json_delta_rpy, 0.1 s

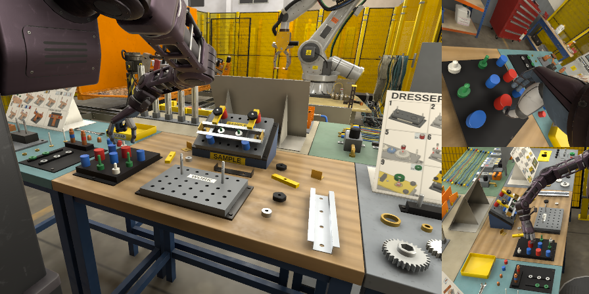R 409 177 80, 0 -1 -100, -49 87 0, 41, tips 12 12 104, 20 66 105, 5 66 105, -8 34 55, -18 33 50. Base. Camera -230 -433 366, 87 36 -34, 39 -92 2

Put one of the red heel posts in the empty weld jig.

{"arm": {"position": {"x": 0.1, "y": 0.0, "z": -7.0}, "rotation": {"roll": 0.2, "pitch": -0.4, "yaw": 0.5}}}
